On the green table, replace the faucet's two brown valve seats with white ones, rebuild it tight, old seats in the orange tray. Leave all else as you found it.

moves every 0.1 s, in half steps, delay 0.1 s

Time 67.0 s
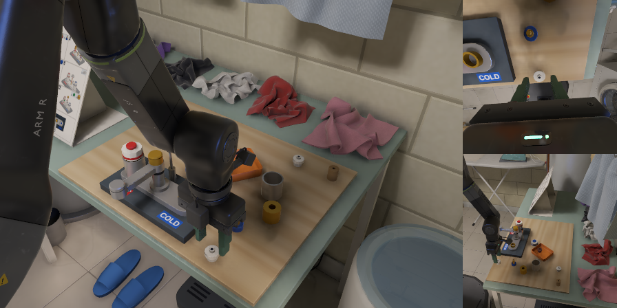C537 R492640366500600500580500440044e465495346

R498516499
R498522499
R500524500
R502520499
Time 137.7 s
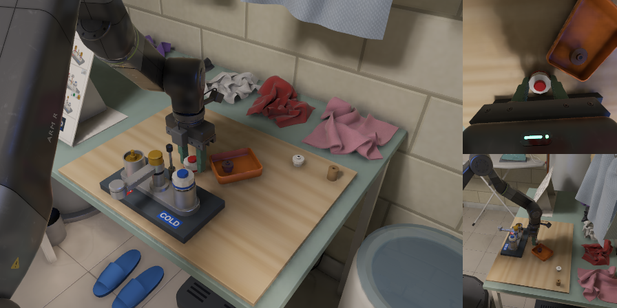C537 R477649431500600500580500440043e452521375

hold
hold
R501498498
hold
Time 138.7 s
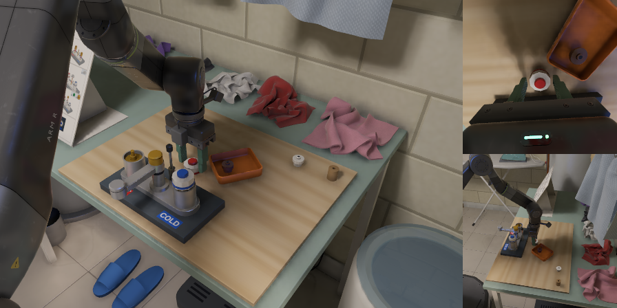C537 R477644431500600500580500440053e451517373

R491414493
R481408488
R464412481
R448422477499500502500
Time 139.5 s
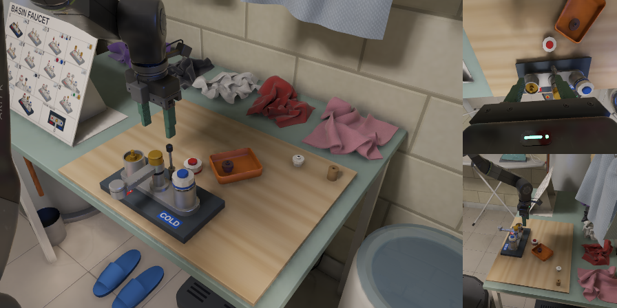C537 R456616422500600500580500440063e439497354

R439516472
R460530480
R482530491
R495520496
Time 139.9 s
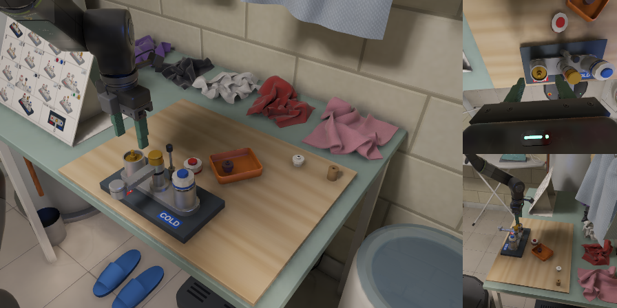C537 R446621418500600500580500440063e434497354

R501510498
hold
hold
hold
R501508498
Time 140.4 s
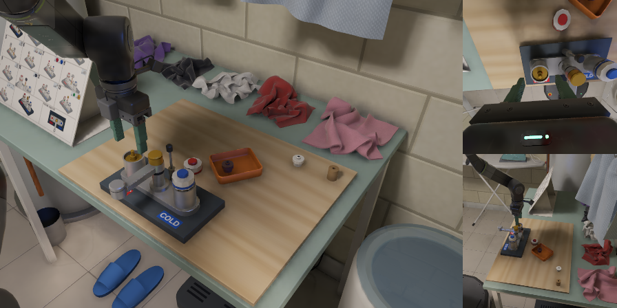C537 R446622418500600500580500440063e434497355

R501520498
R501538498
R501550498
R501548498
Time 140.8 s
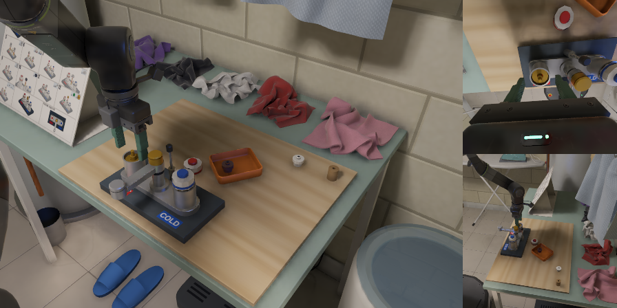C537 R446630418500600500580500440063e434501359

R502538499
R502526499
R501518498
hold
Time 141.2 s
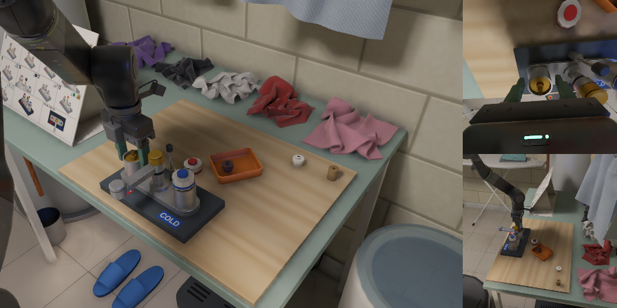C537 R446637418500600500580500440063e433505363

hold
R501498498500502500477
hold
hold
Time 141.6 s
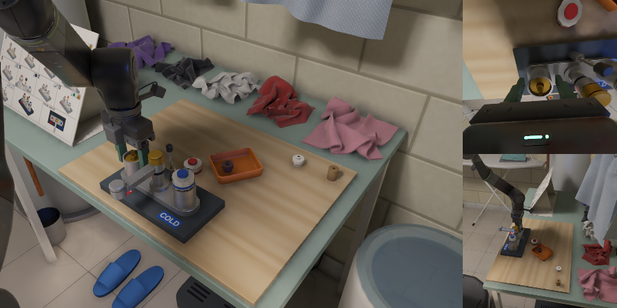C537 R446637418500600500579500439063e433505363

hold
hold
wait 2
R501500498502500501492
hold
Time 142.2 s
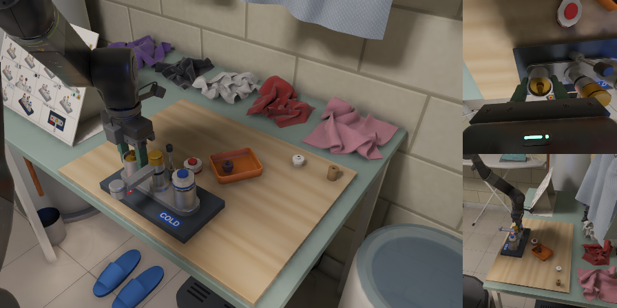C537 R446637418500600500579500439047e433505363

hold
R501488498
R501472498
R502448499
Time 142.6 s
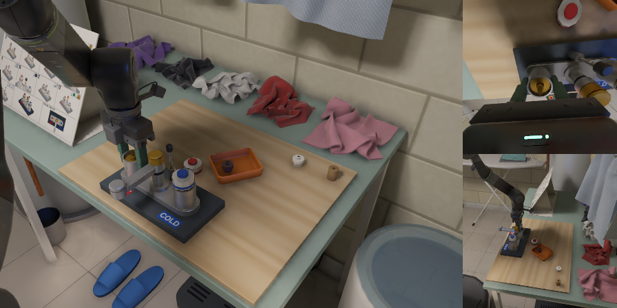C537 R446635418500600500579501439047e433503361

R502428499
R501422498
R501430498
R505448505
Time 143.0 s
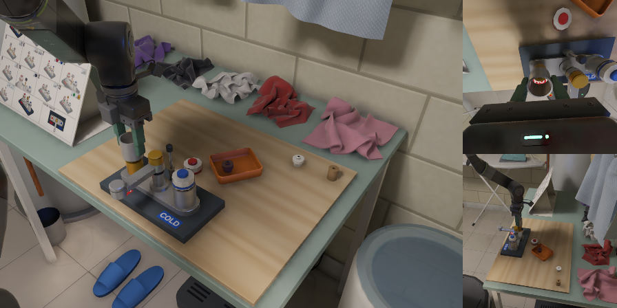C537 R446621418500600501579501439047e434496352

R510470515
R520498533
R531520553
R538540565
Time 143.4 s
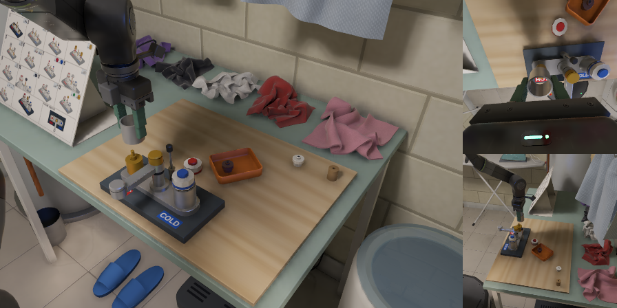C537 R449616423500600500579501439047e436499356

R539552567
R537564560
R530568548
R520564533
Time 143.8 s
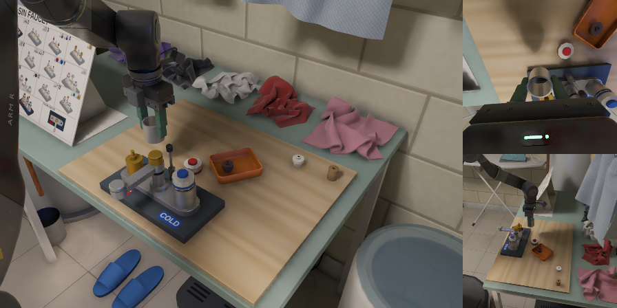C537 R457629438499600500579500439047e440512370

R512556518
R505540505
R502522501
R501508498
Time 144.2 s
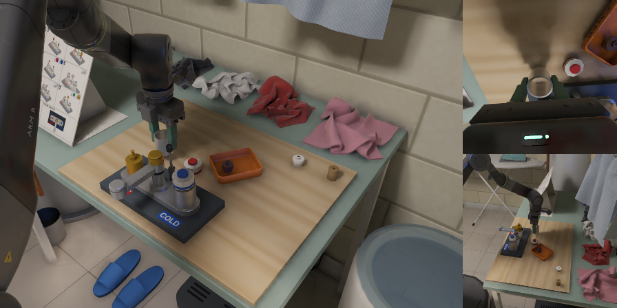C537 R459640441499600500579501439047e441519375

hold
hold
R499508498
R499520498
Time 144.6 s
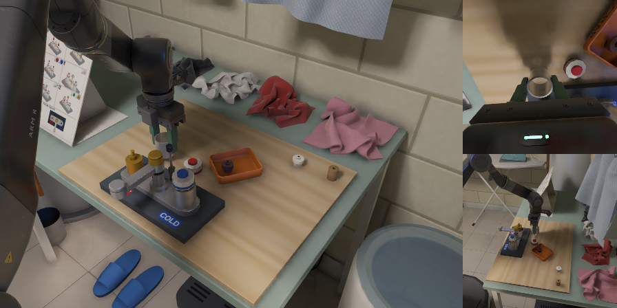C537 R459641441500600501579501439047e441520376

R501522498
R501518498500500500510
R501510498
hold
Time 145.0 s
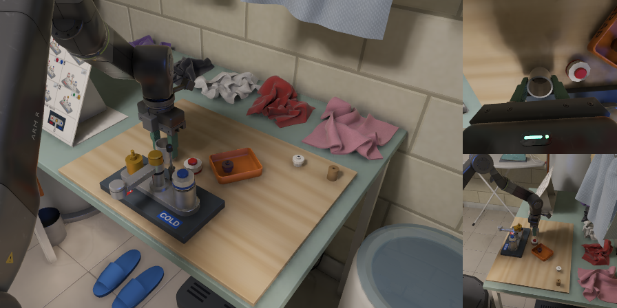C537 R459646441500600500579500439047e441522377

hold
hold
hold
hold
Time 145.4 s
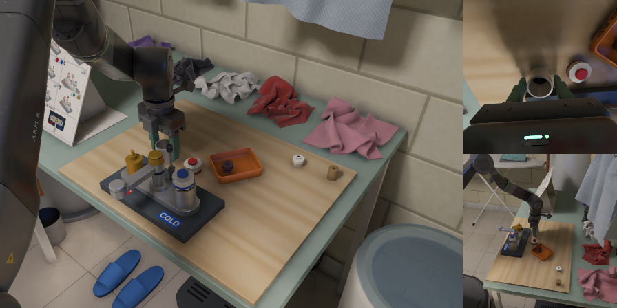C537 R459646441500600500579500439057e441522378

hold
R501484498
R501470498
R501450496
R500440494500502500497
R494442486500516500500
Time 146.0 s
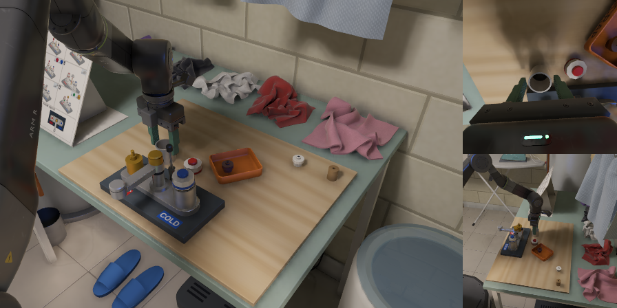C537 R459638441500600500579501439057e441516373

R486454475498530499500
R483464466500536500500
R480470461500538500500
R477474458500538500500
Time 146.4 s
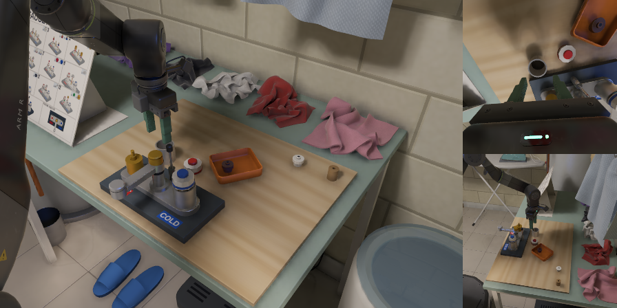C537 R456629436500600501564500423054e439508367

R475476455500538500500
R477478456500538500500
R477480456500538500500
R476482454498536499500
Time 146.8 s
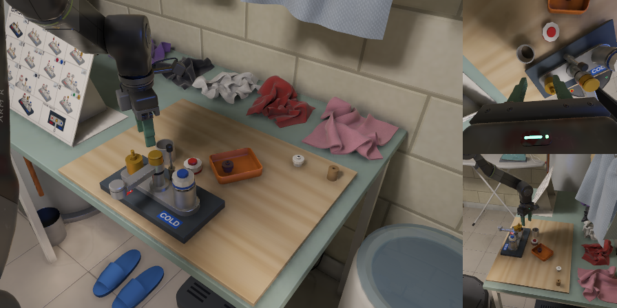C537 R451624427500600501539500408054e436501359

R477486456499534502500
R483494466499528502500
R490500478500518500500
R495500488500508500500
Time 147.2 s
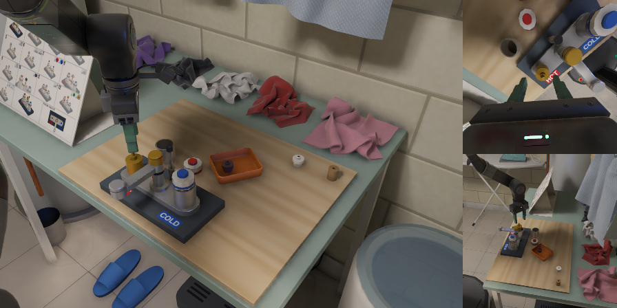C537 R446622419500600500516500401054e434497355

hold
hold
R502500501500500500500
hold
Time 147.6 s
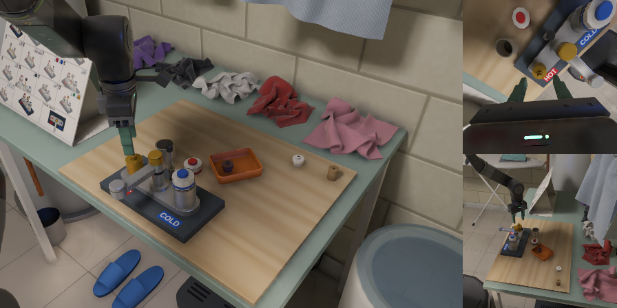C537 R446622418500600500514500401054e434497354

hold
R501508498
R501522498
R501540498
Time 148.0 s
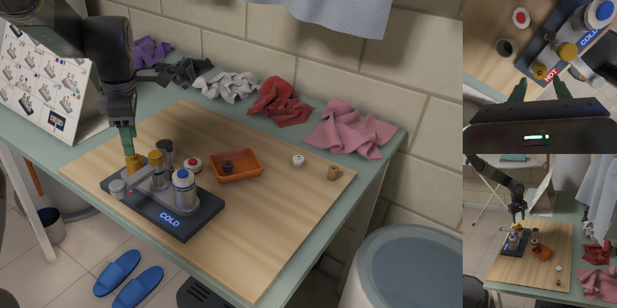C537 R446623418500600500514500401054e434498356

R501550498
R501548498
R501540498
R501528498500502500500
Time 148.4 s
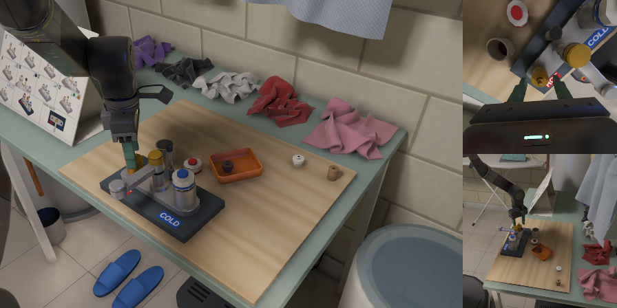C537 R446634418500600500514500401054e433503362

R501518498
R501508498
hold
hold
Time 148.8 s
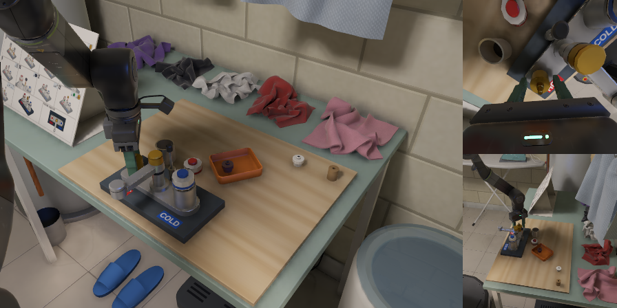C537 R446637418500600500513500401054e433505363

R501500498500500500468
hold
hold
R502498499
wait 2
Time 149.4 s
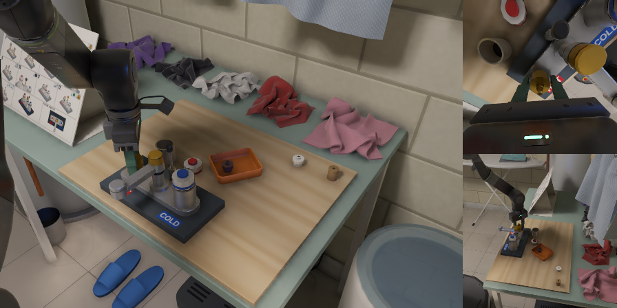C537 R446637418500600500513500401037e433505363

hold
hold
R501498498500454500500
R501498498500410500500
R501498498500394500500
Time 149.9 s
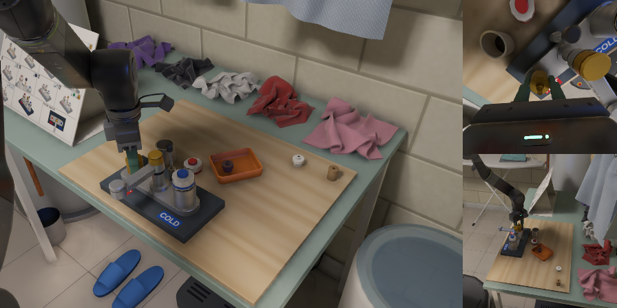C537 R446637418500600500545500411037e433505363

R501498498500394500500
R500498500500394500500
R500498500500394500500
R500498500500394500500
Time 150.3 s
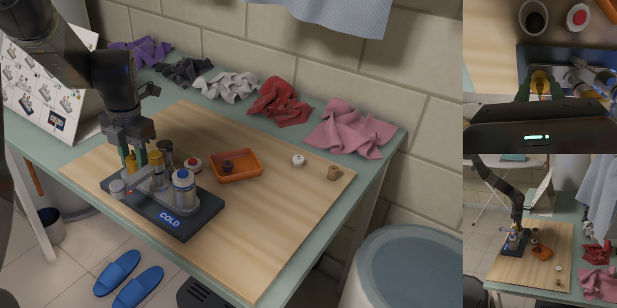C537 R446637418500600500595500470037e433505363

R500498500500394500500
R500498500500394500500
R500498500500392500500
R500498500500392500500
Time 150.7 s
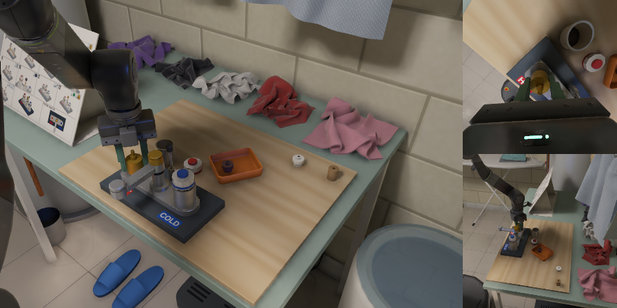C537 R446637418500600500588500548037e433505363

R498498499500394500500
R498498499500394500500
R498498499500394500500
R498498499500394500500
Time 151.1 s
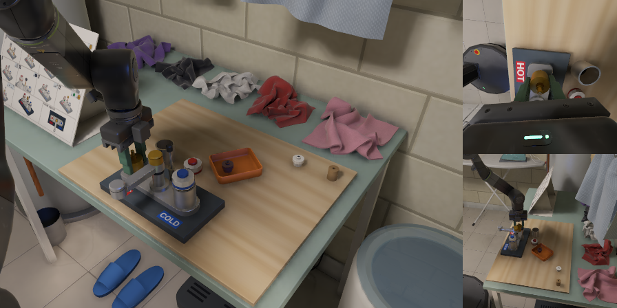C537 R446637418500600500526500596037e433505363

R498498499500394500500
R498498499500394500500
R499498498500394500500
R499498498500392500500
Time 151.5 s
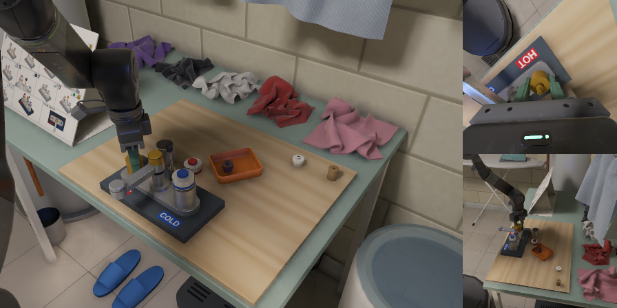C537 R446637418500600500449500586037e433505363

R499498498500392500500
R499498498500394500500
R499498498500402500510
R499498498500438500509
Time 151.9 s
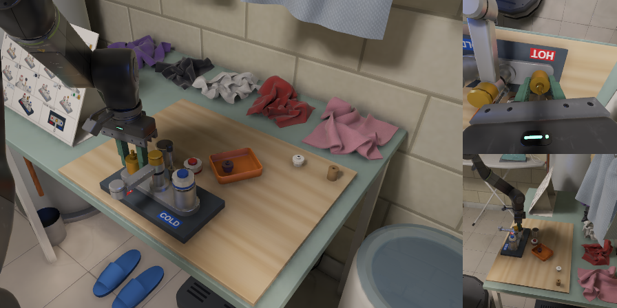C537 R446637418500600500403500525037e433505363

R499498498500478500500
hold
R501498496500508500500
R501498496500546500500
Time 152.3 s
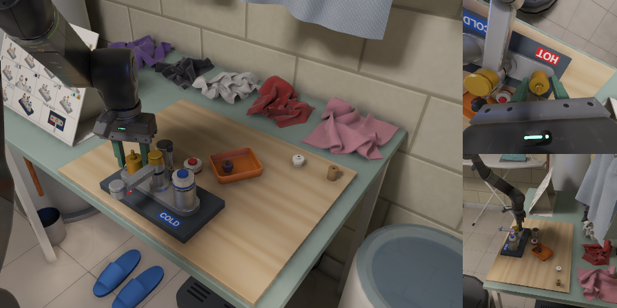C537 R446637418500600500401500517046e433505363

R501500498500586500500
R501500498500606500500
R501498498500610500500
R501498498500608500500
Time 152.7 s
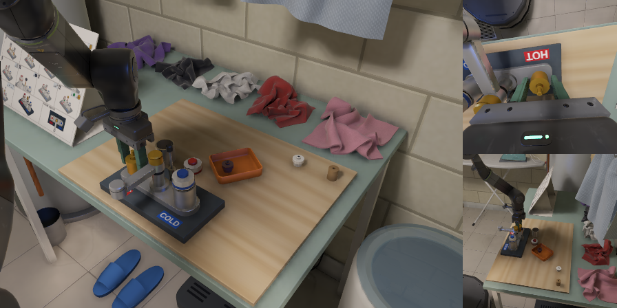C537 R446637418500600500446500584046e433505363

R502500499500608500500
R502500499500608500500
R501498498500608500500
R501498498500610500500
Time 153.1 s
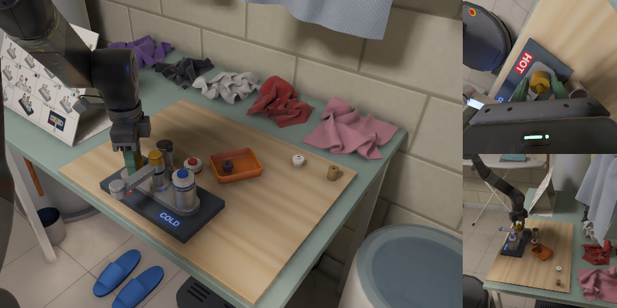C537 R446637418500600500514500599046e433505363

R501498498500610500500
R501500498500608500500
R501500498500608500500
R501500498500608500500
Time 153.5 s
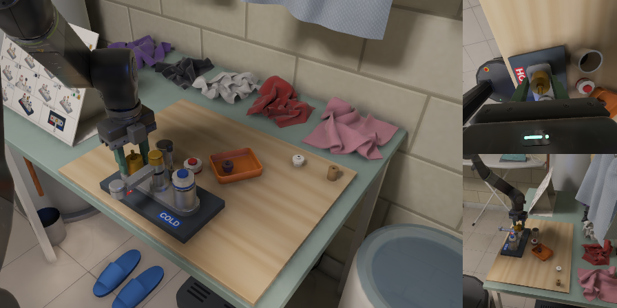C537 R446637418500600500583500556046e433505363

R501498498500608500500
R501498498500610500500
R500498500500610500500
R501500498500608500500
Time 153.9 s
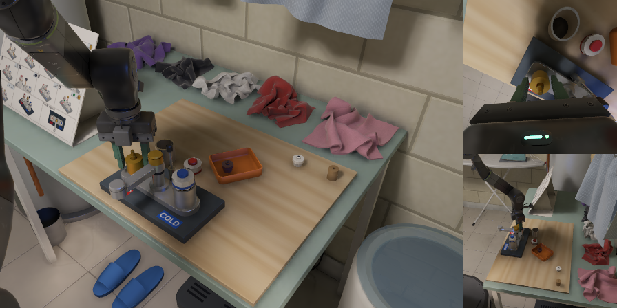C537 R446637418500600500597500478046e433505363

R501500498500608500500
R501498498502608501500
R501498498502608501500
R501498498500610500500
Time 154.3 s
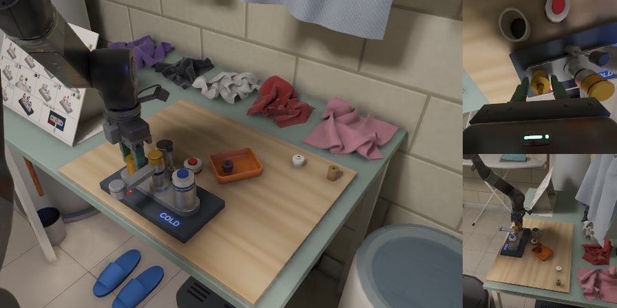C537 R446637418500600500550500414046e433505363

R501500498500610500500
R501500498500608500500
R501498498500608500500
R502498499502608501500
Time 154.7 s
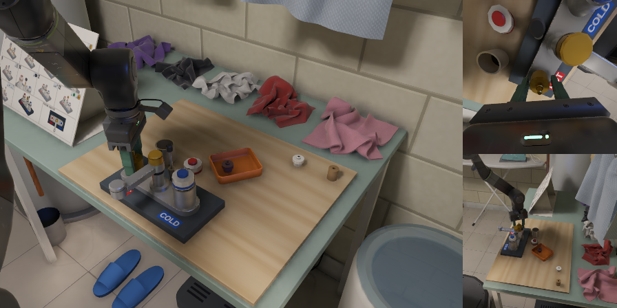C537 R446637418500600499471500404046e433505363

R502498499502608501500
R501500498500610500500
R501500498500602500500
R501498498500562500500
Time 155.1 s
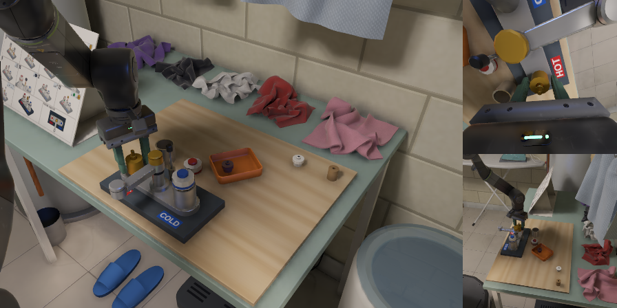C537 R446637418500600500411500455046e433505363

R501498498500522500500
hold
R501500498500500500476
hold
hold
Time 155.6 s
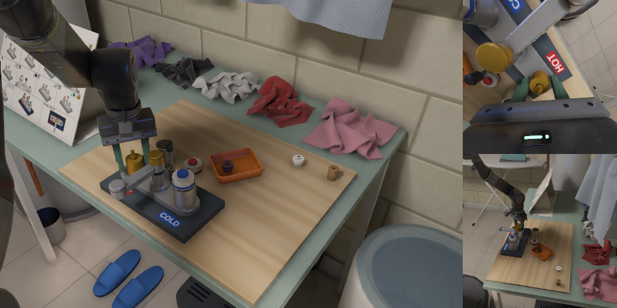C537 R446637418500600500407500464046e433505363

hold
hold
hold
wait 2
R501498498500454500500
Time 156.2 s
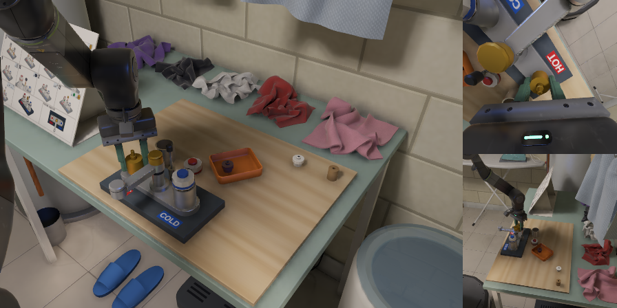C537 R446637418500600500407500464037e433505363

R501498498500408500500
R501498498500392500500
R501498498500392500500
R501498498500392500500
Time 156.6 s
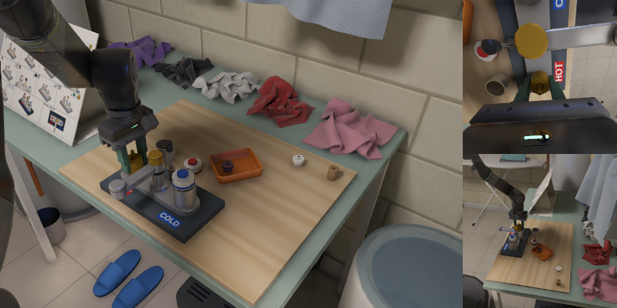C537 R446637418500600500456500410037e433505363

R501498498500390500500
R501498498500390500500
R501498498500392500500
R501498498500392500500
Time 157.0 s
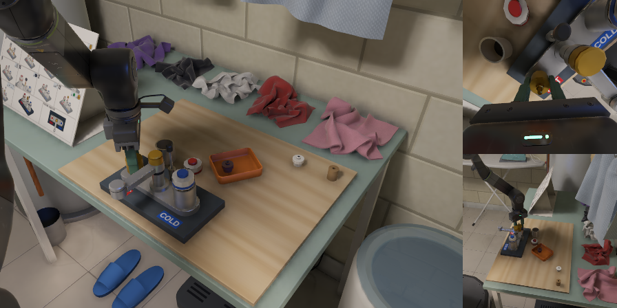C537 R446637418500600500536500407037e433505363

R501498498500390500500
R501498498500390500500
R501498498500392500500
R501498498500392500500
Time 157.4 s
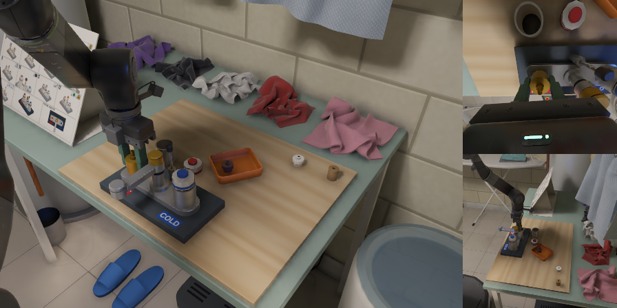C537 R446637418500600500593500463037e433505363

R501498498500392500500
R501498498500390500500
R501498498500390500500
R501498498500392500500
